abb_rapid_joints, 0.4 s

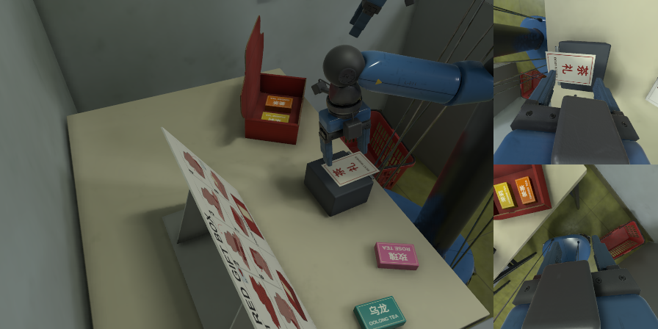R joints -6 -36 141 -2 -85 6, 289 -200 1008, 34 0 -94, 0 -100 0, 61. L joints 12 -15 116 -1 -112 106, 290 266 933, -19 -2 -98, 86 48 -17, 74. Torso joints 824. Base. Camera 378 922 1537, 14 -68 -72, -98 -21 0
T_ROB_R: MoveAbsJ [-6.2,-35.9,140.7,-1.9,-84.9,6.1], vmax, fine, tool0;
T_ROB_R: g_MoveTo 60.5;
T_ROB_L: MoveAbsJ [12.1,-15.3,116.3,-1.4,-111.8,106.1], vmax, fine, tool0;
T_ROB_L: g_MoveTo 74.1;
Set_torso [824.2];
Set_base [0.0,0.0,0.0];

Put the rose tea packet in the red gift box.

T_ROB_L: MoveAbsJ [32.9,-14.7,109.2,-9.4,-110.8,119.8], vmax, fine, tool0;
T_ROB_L: g_MoveTo 78.1;
Set_base [0.1,-0.1,0.0];
